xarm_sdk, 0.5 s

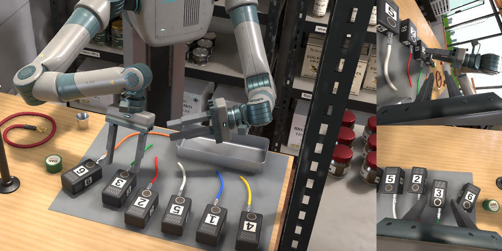R 620 -383 91, 26 -27 -93, -72 -70 0, 75. L 597 -222 151, -28 -94 -21, -12 -18 98, 34. Camera 1756 -732 1174, -71 34 -62, 40 91 4
right.set_servo_cartesian([620.1, -383.2, 90.8, 179.9, -22.0, -45.9])
right.set_gripper_position(498)
left.set_servo_cartesian([597.3, -222.1, 151.3, 101.9, -3.6, -17.2])
left.set_gripper_position(228)

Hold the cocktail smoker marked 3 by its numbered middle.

right.set_servo_cartesian([630.0, -391.2, 69.8, 179.9, -21.9, -46.0])
left.set_servo_cartesian([597.0, -222.0, 151.4, 101.9, -3.6, -17.2])
